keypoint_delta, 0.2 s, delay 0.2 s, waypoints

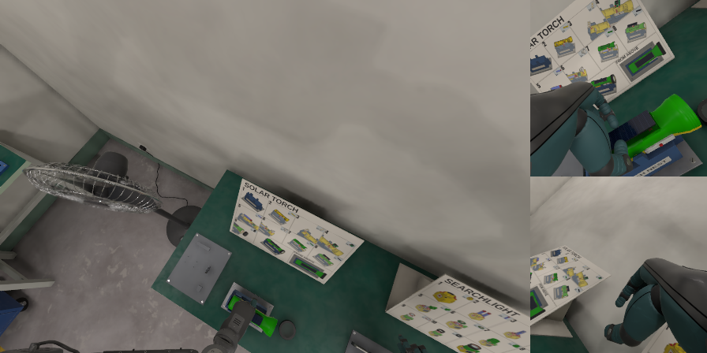R 386 790 -200, -19 64 74, -24 -76 60, 17, tips 15 24 124, 15 69 125, 6 44 75, -10 40 66. L -58 878 -136, 3 100 1, -48 2 -88, 11, tips 18 -28 107, 18 -64 108, 6 -44 64, -10 -42 58. Base. Head 6 69. Camera 1789, 0 93 36, 100 0 0

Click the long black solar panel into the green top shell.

R500500500498496503500503498t500500500i500500500m500500500r500500500 L497505500510500510500500491t500497498i501505498m500500500r500502501 B500500500 E500500
